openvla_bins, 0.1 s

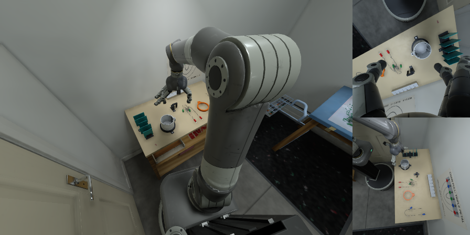R 0 -103 722, -1 63 78, -100 3 -4, 126, tips 0 -77 176, 30 121 161, 0 72 178, -30 121 161. Camera 777, 0 -64 -77

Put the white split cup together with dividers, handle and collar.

116 132 133 128 135 139 185 128 129 128 128 128 128 128 124 128 128 128 128
